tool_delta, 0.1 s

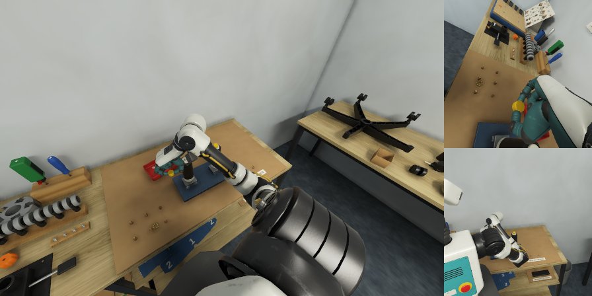R -176 495 363, 1 100 0, -98 1 -22, 7, tips 18 31 106, 18 62 108, 6 45 63, -10 43 56, -22 42 51. Base. Head -51 42. Camera 701, 2 69 72, 100 -3 0

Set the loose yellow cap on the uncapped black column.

R462471480500500500493t500505498i501494498m500500500r500500500l501499501 B500500500
